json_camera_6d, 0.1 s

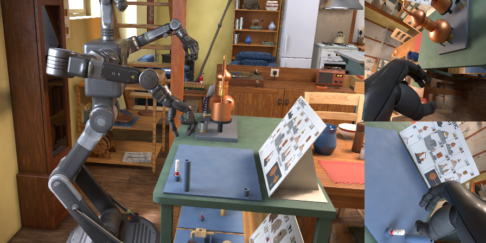R 1 39 1335, 8 100 5, 97 -9 23, 26, tips 15 26 124, 24 68 125, 6 67 125, -10 41 66, -21 39 59. L 59 -382 2270, 25 87 43, -55 -23 80, 36, tips 15 -21 124, 24 -72 126, 7 -72 126, -10 -40 66, -21 -39 60. Base. Camera 609, 3 -95 -30
{"right": {"position": [0.001, 0.039, 1.335], "rotation": [-0.229, -0.031, 0.973, 0.970, -0.087, 0.226], "gripper": 0.026, "thumb": [0.015, 0.026, 0.124], "index": [0.024, 0.068, 0.125], "middle": [0.006, 0.067, 0.125], "ring": [-0.010, 0.041, 0.066], "little": [-0.021, 0.039, 0.059]}, "left": {"position": [0.059, -0.382, 2.270], "rotation": [-0.796, 0.438, -0.418, -0.550, -0.233, 0.802], "gripper": 0.036, "thumb": [0.015, -0.021, 0.124], "index": [0.024, -0.072, 0.126], "middle": [0.007, -0.072, 0.126], "ring": [-0.010, -0.040, 0.066], "little": [-0.021, -0.039, 0.060]}, "base": [0.000, 0.000, 0.000]}

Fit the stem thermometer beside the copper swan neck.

{"right": {"position": [-0.013, 0.086, 1.315], "rotation": [-0.255, 0.007, 0.967, 0.963, -0.083, 0.255], "gripper": 0.027, "thumb": [0.015, 0.026, 0.124], "index": [0.024, 0.068, 0.125], "middle": [0.006, 0.067, 0.125], "ring": [-0.010, 0.040, 0.066], "little": [-0.021, 0.039, 0.059]}, "left": {"position": [0.059, -0.382, 2.270], "rotation": [-0.796, 0.437, -0.419, -0.550, -0.234, 0.802], "gripper": 0.036, "thumb": [0.015, -0.021, 0.124], "index": [0.024, -0.072, 0.126], "middle": [0.007, -0.072, 0.126], "ring": [-0.010, -0.040, 0.066], "little": [-0.021, -0.039, 0.060]}, "base": [0.000, 0.000, 0.000]}
